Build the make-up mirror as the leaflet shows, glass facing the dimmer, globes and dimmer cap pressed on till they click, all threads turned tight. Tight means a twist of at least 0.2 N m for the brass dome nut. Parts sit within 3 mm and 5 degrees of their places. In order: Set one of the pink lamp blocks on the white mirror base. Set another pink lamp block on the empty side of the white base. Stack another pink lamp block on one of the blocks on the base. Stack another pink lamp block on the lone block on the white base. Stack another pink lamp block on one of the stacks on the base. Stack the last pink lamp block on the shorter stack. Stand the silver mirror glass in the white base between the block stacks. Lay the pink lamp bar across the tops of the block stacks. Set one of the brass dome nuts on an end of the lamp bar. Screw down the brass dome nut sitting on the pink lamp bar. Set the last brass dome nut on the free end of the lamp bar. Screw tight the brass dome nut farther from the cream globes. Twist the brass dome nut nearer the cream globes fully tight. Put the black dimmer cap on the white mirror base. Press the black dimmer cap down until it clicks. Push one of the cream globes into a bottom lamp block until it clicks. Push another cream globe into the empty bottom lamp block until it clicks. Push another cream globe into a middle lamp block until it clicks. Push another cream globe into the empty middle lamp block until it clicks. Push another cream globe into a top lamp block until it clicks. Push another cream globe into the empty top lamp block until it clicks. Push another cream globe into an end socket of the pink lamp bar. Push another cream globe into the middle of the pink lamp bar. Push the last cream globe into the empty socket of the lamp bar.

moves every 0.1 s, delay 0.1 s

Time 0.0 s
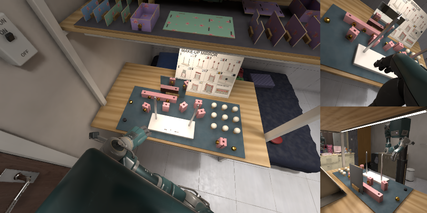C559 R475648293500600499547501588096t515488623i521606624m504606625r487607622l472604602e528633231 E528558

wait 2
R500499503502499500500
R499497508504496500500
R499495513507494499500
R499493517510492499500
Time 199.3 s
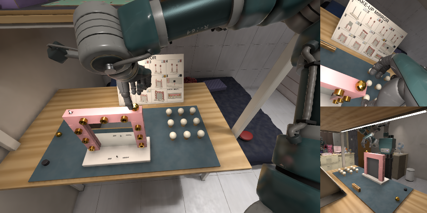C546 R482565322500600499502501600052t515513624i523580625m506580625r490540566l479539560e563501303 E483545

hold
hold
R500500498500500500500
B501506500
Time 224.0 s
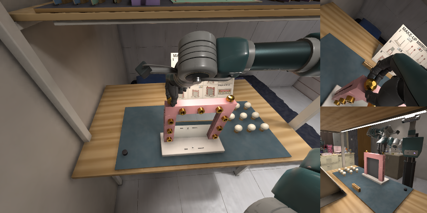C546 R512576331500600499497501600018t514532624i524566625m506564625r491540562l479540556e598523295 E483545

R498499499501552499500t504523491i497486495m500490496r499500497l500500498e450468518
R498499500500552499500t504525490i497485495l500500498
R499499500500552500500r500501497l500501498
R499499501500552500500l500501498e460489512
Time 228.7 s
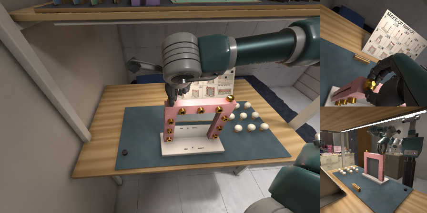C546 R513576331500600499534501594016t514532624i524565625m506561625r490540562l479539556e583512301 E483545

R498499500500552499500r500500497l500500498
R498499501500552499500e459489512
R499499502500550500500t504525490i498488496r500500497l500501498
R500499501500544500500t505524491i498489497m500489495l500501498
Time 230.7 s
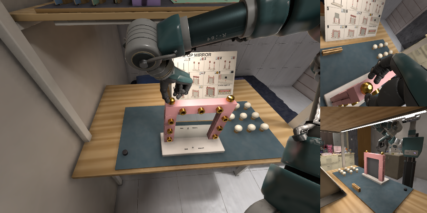C546 R513573332500600498564501577030t513524624i524570625m506569625r490541558l478541552e578506300 E483545

R500499498500448501500m501501500
R500499498500447500500r500500502l500500502
R500500498500447500500r500500502
R500502499500449501500l500500502
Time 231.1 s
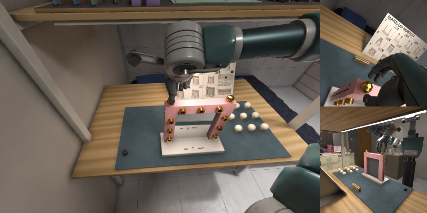C546 R513572332500600498503502600032t515523625i524570626m506570625r490540562l479540556e594517295 E483545

R500504499500451501500r500500502l500500502
R500507500500457501500r500500502e521529487
R499509501500465501500r500500502l500500502
R498506500500479500500
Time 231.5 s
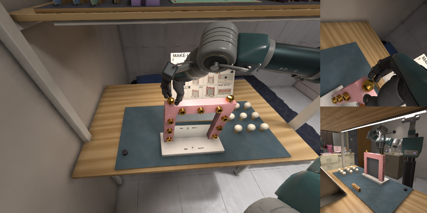C546 R513574332500600499433501574032t515523625i524570626m507570625r490540565l478540558e608534289 E483545

R499503499500492500500r500500501
hold
hold
R500500498500502500500t500503500i500496500m500498500
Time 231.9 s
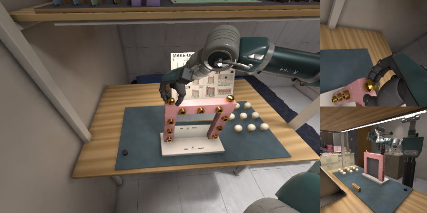C546 R513576332500600499424501565032t515523625i524570626m507570625r490540566l478540559e608535289 E483545

R499500498501503500500t500506500i500494500m500495500
R499500498501504500500i500494500
R499500498500505500500t500506500m500495500
R500500498500514500500t500505500i500499499m500495500
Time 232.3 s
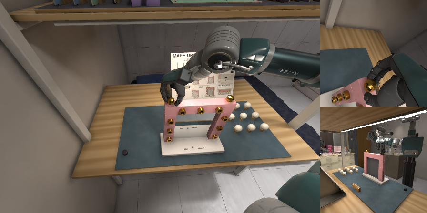C546 R513576332500600500427500568023t515528625i524567626m507566625r490540566l478540559e608535289 E483545

R500500497500525500500t500501499i500496499m499500500
R500500497500538500500t502510497i499491498m499495498r500500499l501500499e486479508
R499500497500547500500t503520492i498485496m499490495r500500497l501500497
R498499498500551499500t504526490i497482495m500486494
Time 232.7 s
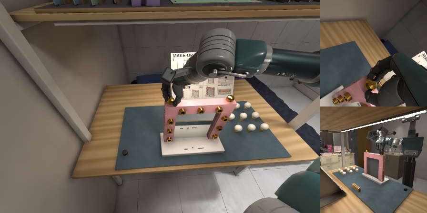C546 R513576331499600499453500588020t514531624i525566626m506565625r490540566l478540559e605530291 E483545

R498499498500551499500i497483494m500488495r500500497e456462521
R498499499500552500500t504525490i496482494r500500497l500500498
R498499499500552500500t504526490l501500498e450468518
R498499500500552499500i497484495r500500497l501501498
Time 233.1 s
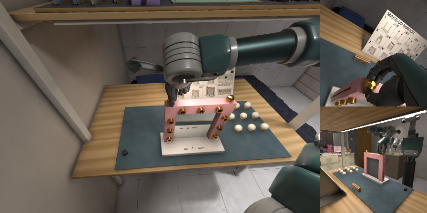C546 R513576331499600499534501594016t514532624i524564626m506562624r490540562l479540556e583512301 E483545

R498499500500552499500t505525490m500491496r500500497l500501498
R499499501500552500500e460490512
R500499502499550500500t506523492i497487496m500492497r500501497l500500498
R500499501499543500500t506521492i497488496m500493497l500501498
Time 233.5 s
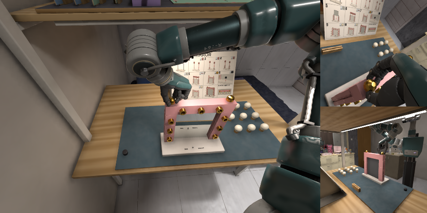C546 R513576332500600500589501546016t512531624i525563626m506562624r490540559l479541553e566507306 E483545

R501499501500534500500t507521493i497489496m500494497
R501499500500520500500t507519494i497490497m500494498r499501499e491499502
R501499500500508500500m500495498l500501499
Rt507521493r499501499
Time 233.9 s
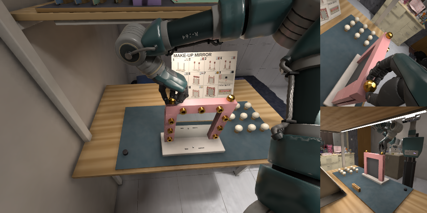C546 R513576332500600499600500508017t513530624i524563626m506562624r490541557l478542552e562506307 E483545

Rr500502499
hold
Rt505516495i499493497m500496498r500501500
Rt502505499i500497499m500499499r500499500
R501498501500498500500t500499500i500501500m500501500
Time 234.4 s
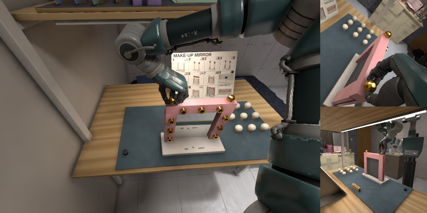C546 R513576332500600500600500507018t513529624i524563625m507562624r490543556l478542551e562506307 E483545

R500493500500488500500t500499500i500502500m500502500
R499488499500474501500t501500499i500503500m500502500e509486486
R499489497500461501500t501500499i500504500m500503500e518486482
R499494496500452500500t501497499i500507500m500506500r500499502l500499501e529498486
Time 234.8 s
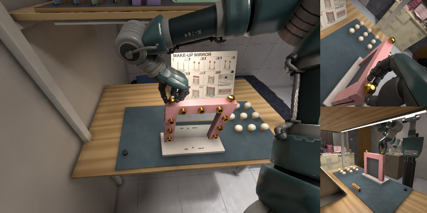C546 R513573332500600500595501532023t513526624i524565625m507564624r490542556l478542551e566502302 E483545

R499499497500448500500t502496500m500505501r500499504l501497503e539511490
R499500498500448500500m500504501r500499507l500499503
R500500498500448500500t501499501i500501500r500499506l501498505
R500500498500448500500l500499504
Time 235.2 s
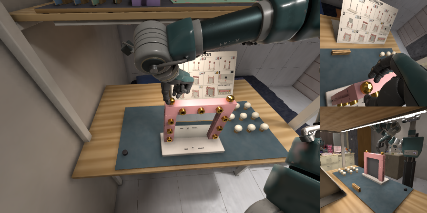C546 R513573331500600499548501588032t514523624i524571625m507569625r490541561l478540554e584509298 E483545

R500500498500447500500r500500502l500499502
R501500498500448500500t501501500r500500502l500500502
R501502499500449500500r500500502
R500504500500450500500r500500502
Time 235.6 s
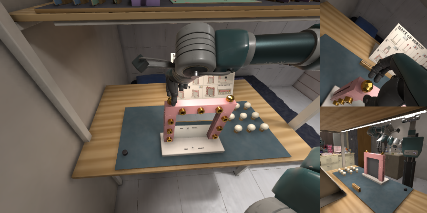C546 R513573331500600499475501597032t515523625i524571625m507570625r490540564l478539557e603526292 E483545

R499507500500456501500l501500502e522530486
R498509500500465501500e514521491
R498506500500480501500e508512495
R499502499500492500500
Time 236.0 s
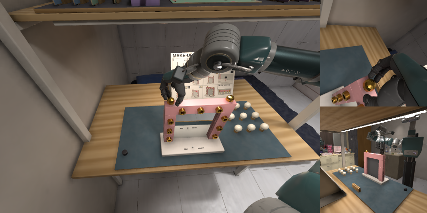C546 R512576332500600500426500567032t515523624i524571625m507570625r490540566l479539559e608535289 E483545

hold
hold
R500500499500502500500t500503500i500498500m500498500
R500500499500504500500t500505500i500493500m500495500
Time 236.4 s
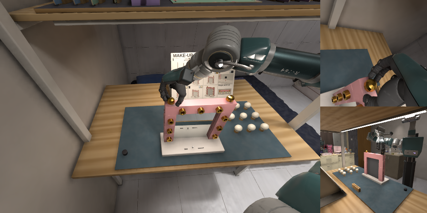C546 R513576332500600500424500565032t515523624i524571625m507570625r490540566l479539560e609535288 E483545

R499500499500504500500t500505500i500490500
R499499498500505500500t500505500i500498500m500495500
R499500497500514500500t500505500i500502500m500495500
R500500497500526500500m500499500
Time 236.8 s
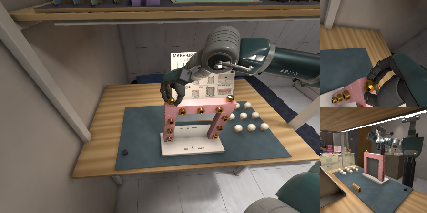C546 R513576332500600500429500571022t515529625i524567626m507565626r490540566l479539560e608534289 E483545

R500500497499538499500t501508498i499491499m499495498r500500499l500500499e486478509
R499500497499546499500t502516494i498484496m499490495r500500497l500500497
R497499498500550499500t503524490i497479494m499486494
R497499498501552499500m500488495r500500497e456462522
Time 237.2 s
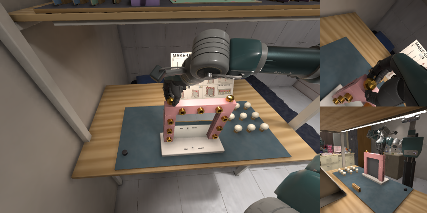C546 R513576331500600498470501595017t515533624i524567626m506563625r490540565l479539559e602526292 E483545

R498499498501552499500t504525490i497481493r500500497l501501498
R498499499500552499500t505525490i497482494l501501498e449468518
R498499500500552500500r500500497l501501498
R498499500500552499500t506524490i497484494r500500497l500500498
